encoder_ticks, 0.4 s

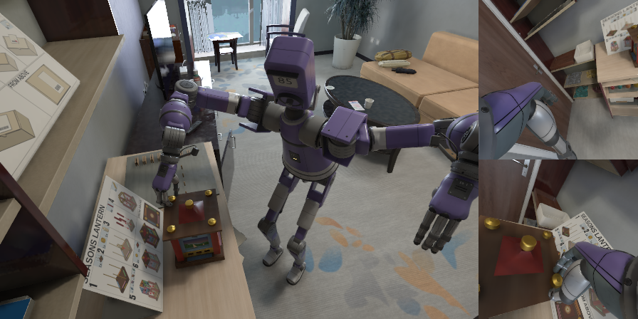R joints 144 52 -115 103 84 -55 39, 566 -193 210, -4 -1 -100, 96 27 -4, 32, tips 15 23 124, 24 70 126, 6 70 125, -10 40 65. L joints 92 121 -37 106 115 -78 -4, 300 500 368, 0 0 -100, -100 0 0, 96, tips 15 12 123, 21 -106 124, 4 -106 125, -13 -107 122. Torso joints 424. Base. Camera 860 422 893, -57 -53 -63, -66 75 -4
3681,2642,745,3225,3006,1419,2491,32,15,23,124,24,70,126,6,70,125,-10,40,65,3095,3428,1622,3252,3360,1159,1999,96,15,12,123,21,-106,124,4,-106,125,-13,-107,122,424,0,0,2048

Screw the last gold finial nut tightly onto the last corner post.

3525,2645,935,3050,3317,1354,1767,32,15,23,124,24,70,126,6,70,125,-10,41,65,3094,3428,1625,3250,3361,1157,1999,96,15,12,123,21,-106,124,4,-106,125,-13,-107,122,423,0,0,2048
